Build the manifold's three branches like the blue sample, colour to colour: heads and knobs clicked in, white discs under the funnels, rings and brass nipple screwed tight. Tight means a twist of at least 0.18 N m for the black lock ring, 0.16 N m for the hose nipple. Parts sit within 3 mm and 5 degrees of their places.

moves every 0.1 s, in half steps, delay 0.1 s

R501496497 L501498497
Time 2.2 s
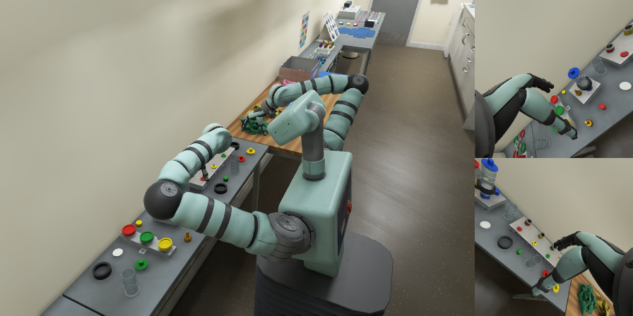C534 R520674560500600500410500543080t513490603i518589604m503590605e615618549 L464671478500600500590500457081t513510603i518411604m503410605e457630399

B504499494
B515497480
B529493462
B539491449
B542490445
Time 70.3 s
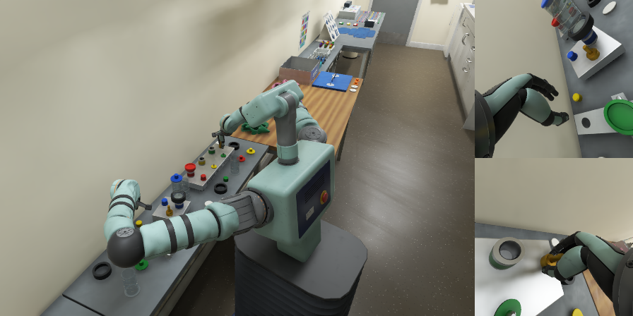C534 R484729620500600500473500596017t512525604i516556604m502552604e553644588 L406714479479598500501500400037t513485604i518436605m503436605e434656387

hold
R499494503t502518494i500492498m501495498
Rt500500501i500499500m500499500
Rt500499500i500501500m500501500
R501494502t500499500i500502500m500502500
Rt500500499i500503500m500503500
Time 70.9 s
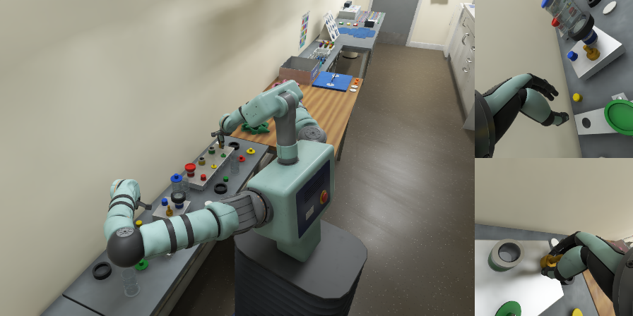C534 R484729621500600500474500596021t511521605i517557604m502553605e553643588 L406713479479598500501500400037t513485604i518436605m503436605e434656387

Rt500500499i500503500m500503500
Rt501494499i500507501m500508500
Ri501506501
Rt502495500i501504501m501506500
R502498499500498500500t501499500i501500500
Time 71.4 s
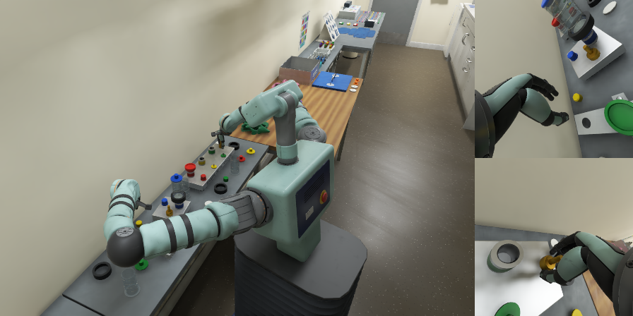C534 R484728621500600500474500596035t512515604i517564605m502561605e553643588 L406713479479598500501500400037t513485604i518436605m503436605e434656387

R502498499500486500500i500498500
R502496499500472500500
R503498497500468500500
R504498499501468502500
R502498499501466502500
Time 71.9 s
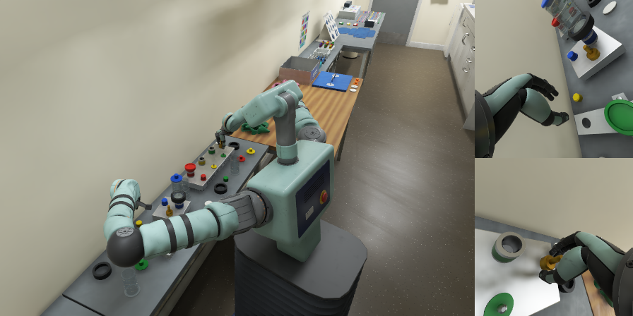C534 R484728621500600500455500589035t513515604i517563605m503563605e556644589 L406713479479598500501500400037t513485604i518436605m503436605e434656387

R502498499500466500500
R504498499500466500500
R504496499500468500500
R502496499500468500500
R502498499498466501500
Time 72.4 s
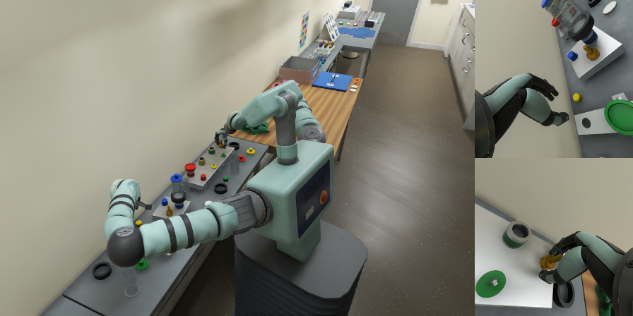C534 R484728621500600501429499571035t513515604i517563605m503563605e562645590 L406713479479598500501500400037t513485604i518436605m503436605e434656387

R503500497498466501500e502498499
R503498497500468500500
R502496499500470500500
R501498502500472500500
R491498524500482500500
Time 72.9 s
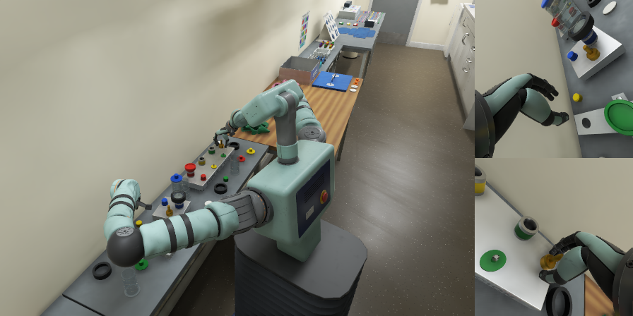C534 R484729621500600500411500546035t513515604i517563605m503563605e564645590 L406713479479598500501500400037t513485604i518436605m503436605e434656387

R485496537
R494498506
R504498469t500501500
R488496460t501502501
R472494463
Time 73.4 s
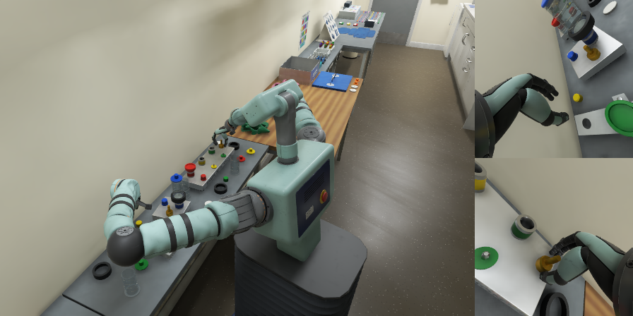C534 R482729622500600500409500542037t511513604i517563605m503563605e564648591 L406713479479598500501500400037t513485604i518436605m503436605e434656387

R504496456
R542498456t503507500
R540496493501500502500t501502499
R521496537
R528500552t499499500
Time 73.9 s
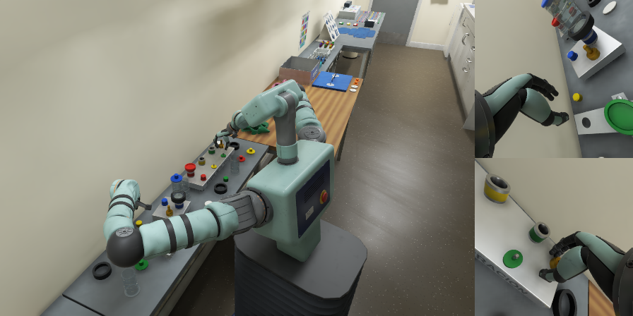C534 R485728616499600500409499541035t513517604i517563605m504567605e566644590 L406713479479598500501500400037t513485604i518436605m503436605e434656387

R537500546
R499500539m500498500
R453498525i500495500
R459496493i500499500
R488496464
